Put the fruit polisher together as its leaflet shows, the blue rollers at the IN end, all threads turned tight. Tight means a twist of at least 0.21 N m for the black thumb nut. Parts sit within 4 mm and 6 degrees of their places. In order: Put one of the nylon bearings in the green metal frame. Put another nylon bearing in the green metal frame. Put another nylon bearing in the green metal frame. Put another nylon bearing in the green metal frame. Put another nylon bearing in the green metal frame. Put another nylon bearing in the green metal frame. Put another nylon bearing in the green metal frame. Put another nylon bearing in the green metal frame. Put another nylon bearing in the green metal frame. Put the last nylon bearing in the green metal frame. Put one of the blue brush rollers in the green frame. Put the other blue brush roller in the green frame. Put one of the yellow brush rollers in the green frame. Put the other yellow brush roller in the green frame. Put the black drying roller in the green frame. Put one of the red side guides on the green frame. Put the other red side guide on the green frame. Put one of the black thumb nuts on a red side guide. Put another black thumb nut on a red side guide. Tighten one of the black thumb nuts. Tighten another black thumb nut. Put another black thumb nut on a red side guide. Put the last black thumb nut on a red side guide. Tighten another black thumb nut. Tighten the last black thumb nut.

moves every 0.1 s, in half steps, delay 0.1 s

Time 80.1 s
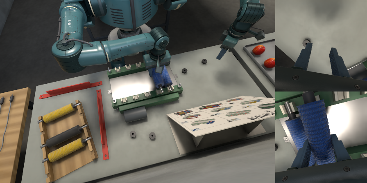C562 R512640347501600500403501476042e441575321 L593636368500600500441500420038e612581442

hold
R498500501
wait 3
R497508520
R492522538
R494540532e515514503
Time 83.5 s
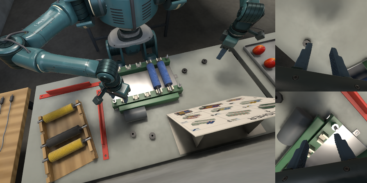C562 R466640310500600500409500541054e393574326 L593636368500600500441500420038e612581442

R400512405498542501500
R399512404498542501500
R401512403498542501500e483500511
R402510406499542503500e495504503
R407510411499540503500e504506498
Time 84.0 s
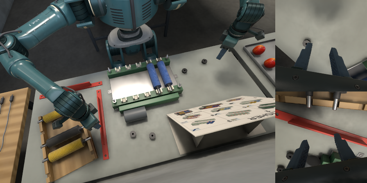C562 R439643284501600500432500573054e382577332 L593636368500600500441500420038e612581442

R421510426500534500500
R445508445498524501500
R470504468498514501500
hold
hold
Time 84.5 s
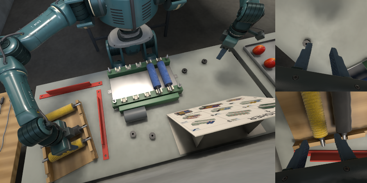C562 R421645266500600500454500589054e384579331 L593636368500600500441500420038e612581442

hold
hold
hold
R481504489
R462514479
